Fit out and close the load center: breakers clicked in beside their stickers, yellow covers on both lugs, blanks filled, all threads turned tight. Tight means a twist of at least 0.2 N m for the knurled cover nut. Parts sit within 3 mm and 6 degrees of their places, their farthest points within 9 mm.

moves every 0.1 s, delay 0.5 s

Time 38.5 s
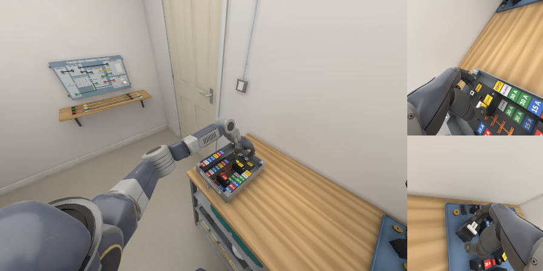C540 R689639280500600500600500493053t515513624i524581625m506580625r490540566l478539559e606618236 L554637367501600500402501483053t515487624i524420625m507419626r490459566l479461559e463593322 E519539

hold
hold
hold
R499499500
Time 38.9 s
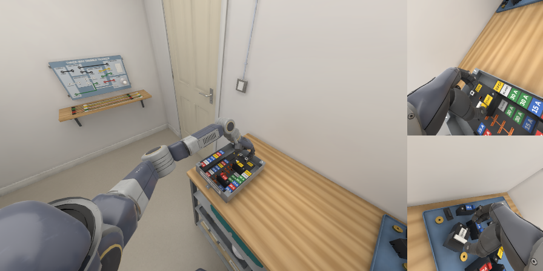C540 R696639276500600500597500478053t515513624i524581625m506580625r490540566l478539559e609614238 L553637367501600500401501483053t515487624i524420625m507419626r490459566l479461559e463593322 E519539

R498499501 L498500499
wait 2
R499499499
hold
R499504499
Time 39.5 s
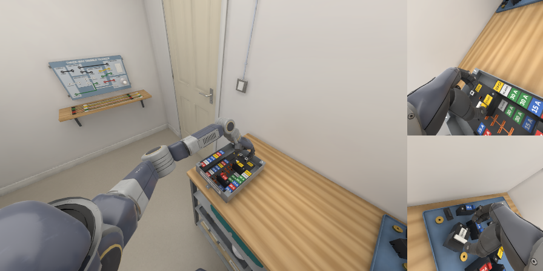C540 R695639277500600500598500478053t515513624i524581625m506580625r490540566l478539559e609614239 L553638367501600500401501483053t515487624i524420625m507419626r490459566l479461559e463594322 E519539

R498514499
R498524499
R498531499
R498529499
R498521499
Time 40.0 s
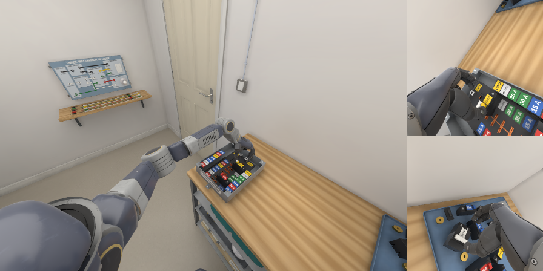C540 R696640277500600500598500478053t515513624i524581625m506580625r490540566l478539559e609614239 L553638367501600500401501483053t515487624i524420625m507419626r490459566l479461559e463594322 E519539

R499511499
L498499499
hold
hold
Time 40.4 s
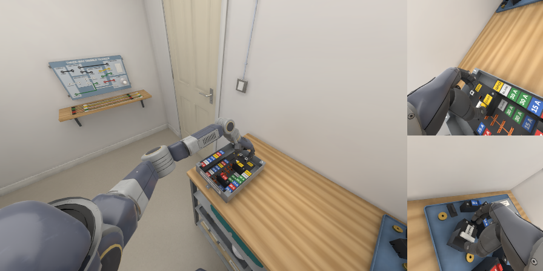C540 R695652277500600500598500478053t515513624i524581625m506580625r490540566l478539559e606618238 L553638367501600500401501483053t515487624i524420625m507419626r490459566l479461559e463594322 E519539

Rm500501500
Rt499501501m500501501 E491502
E469506
E440511
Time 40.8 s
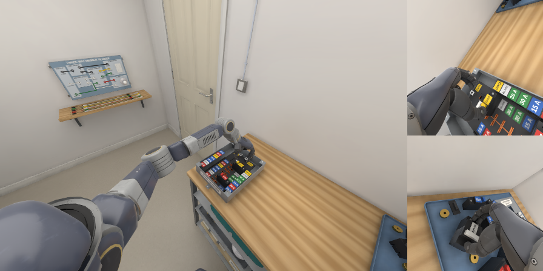C540 R696655277500600500598500478053t515513624i524580625m506580625r490540566l478539559e606618237 L553638367501600500401501483053t515487624i524420625m507419626r490459566l479461559e463594322 E519539

Rm500502500 E421514
E423514
E446509
Rt500500499 L499499499
hold
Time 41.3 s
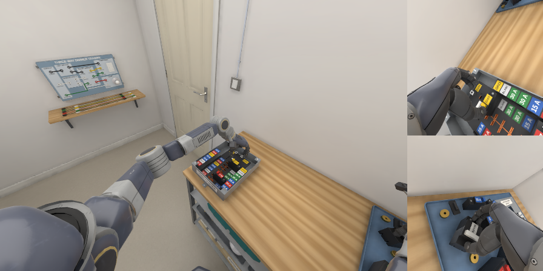C541 R689654298500600500599500489052t515513625i524580625m506580626r490540566l478539559e604618249 L538637372501600500404501472053t515487624i524420625m507419626r490459566l479461559e453593317 E513540

Rm500499500
Rt501500500
hold
hold
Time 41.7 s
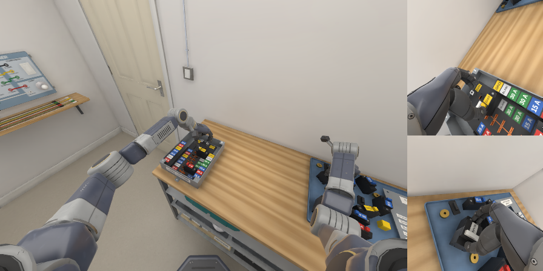C544 R663653345500600500599500515053t514513625i524580625m506582625r490540566l478539559e594616275 L497636376501600500415501448053t515487624i524420625m507419626r490459566l479461559e430592301 E498543

Rt500504500i500496500m500497500
Rt500505500i500495500m500493500 L499499499500500501500
Rm500495500
Rt500505500i500496500m500495500
Ri500496500m500495500
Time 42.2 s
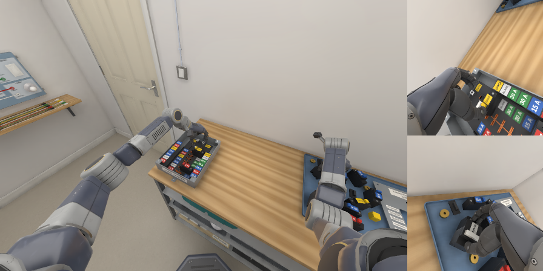C544 R661653347500600500599500517053t515513624i524580625m506581625r490540566l478539559e593616276 L495636376501600500415501447053t515487624i524420625m507419626r490459566l479461559e429592300 E497543

Rt500504500i500501500
Rt500505500i500501500m500501500
R498499499t500501500i499500500m500499500
R498491499t501519497i499490499m500491498r500500499l500500499e504498499
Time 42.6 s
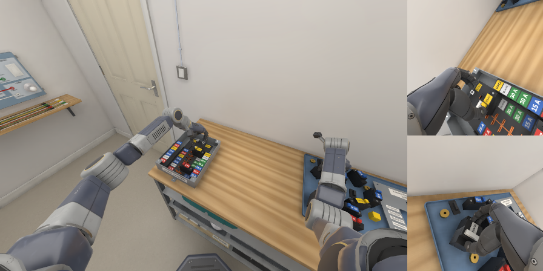C544 R661653347500600500599500517046t515515624i524576625m506576625r490540566l478539559e593616276 L495636377500600500415500447053t515487624i524420625m507419626r490459566l479461559e430591300 E497543

R499480499t503535489i498481496m499481493r500500497l501500497
R500464499t505548479i498475492m499475489
R498451500501499499500i498476493r500500497
R489448503501494500500t505547479i497474492m499474489r500500497l501501498
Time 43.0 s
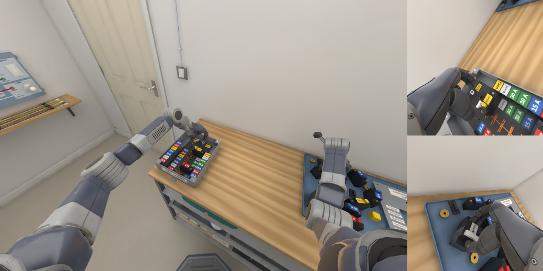C544 R661653347500600500599500517043t515517625i524576625m506575625r490540566l478539559e593616276 L495636377500600500415500447053t515487624i524420625m507419626r490459566l479461559e429591300 E497543

R479454508500488500500t504544482i497477494m498476491l501501498
R466472514499481500500t503537486i498480495m498480493r500500497l500500498
R455489520500474500500t502530491i499484496m499484495r500500497l500500498
R449498522500471500500t501521495i499488498m500488497l500500498
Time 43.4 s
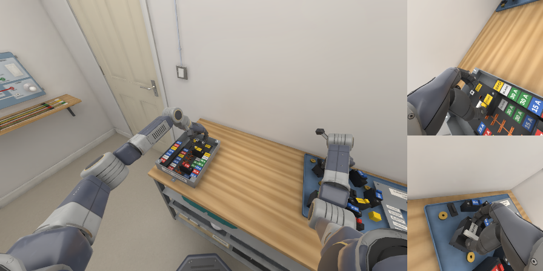C544 R661643346500600500599500517037t516520624i524573625m507573625r491540563l479539557e595613277 L495635376500600500415500447053t515487624i524420625m507419626r490459566l479461559e429591300 E497543

R449499522500470500500t501514497i499492499m500491498r499501497l500501498
R449499523500470500500t500510498i499494499m500493498l500501498e493504499
R450499522500471500500t500508498i500495499m500494498e495502501
R450499522500471501500i500496499r500502499l500501499
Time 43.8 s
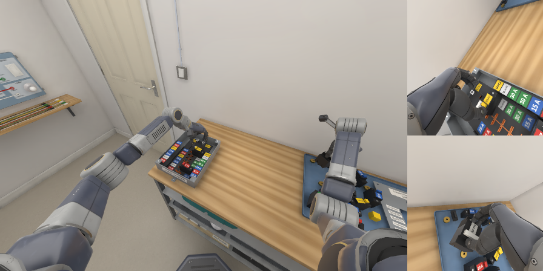C544 R650628352500600500592500538038t515520625i524573625m506573625r491540560l479540554e594614279 L495635376500600500415500447053t515487624i524420625m507419626r490459566l479461559e429591300 E497543

R450499522500471501500t501514498i499494499m499492498r500502500l500501500
R450498523501471500500t502526494i499489497m499488496r500501501l500500501
R450499522501471500500t504540487i498482495m499481493
R450499522500471501500t505545482i498478493m499477491
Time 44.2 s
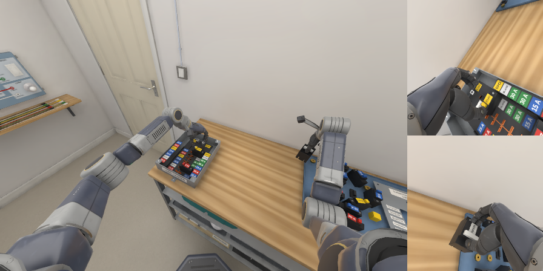C544 R628628362501600500566499575039t515518625i524573626m507573626r490541557l479541552e590617278 L495636376500600500415500447053t515487624i524420625m507419626r490459566l479461559e429591300 E497543

R450499522500471501500t504544483r500501499l500500499
R450499522500470500500t504540485i498480494m499479492l500501499
R450499522501470500500t503535489i498483496m499482494r500501498
R450498522501471501500t502527492i498487497m500486495l500501499
